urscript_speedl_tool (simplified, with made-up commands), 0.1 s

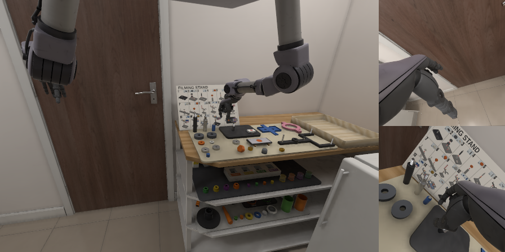R 212 348 984, 1 100 0, -38 0 92, 21, tips 15 22 124, 23 72 125, 5 44 74, -11 40 66, -27 38 60. L -599 199 806, 0 100 0, 44 0 -90, 96, tips 15 12 123, 26 -105 124, 5 -106 125, -16 -106 122, -40 -102 103. Base. Camera 471, 0 38 92, 100 -1 0

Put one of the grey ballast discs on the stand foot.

right: speedl(in_tool([0.000, 0.000, 0.000, 0.00, 0.00, 0.00]), a=5)
right: rq_move(192)
right: set_thumb([-0.001, -0.028, 0.000])
right: set_index([0.001, 0.029, 0.010])
right: set_middle([0.000, 0.004, 0.027])
right: set_ring([0.000, 0.000, 0.000])
right: set_little([0.000, 0.000, 0.000])
left: speedl(in_tool([0.000, 0.000, 0.000, 0.00, 0.00, 0.00]), a=5)
left: rq_move(0)
left: set_thumb([0.000, 0.000, 0.000])
left: set_index([0.000, 0.000, 0.000])
left: set_middle([0.000, 0.000, 0.000])
left: set_ring([0.000, 0.000, 0.000])
left: set_little([0.000, 0.000, 0.000])
set_base([0.000, 0.000, 0.00])
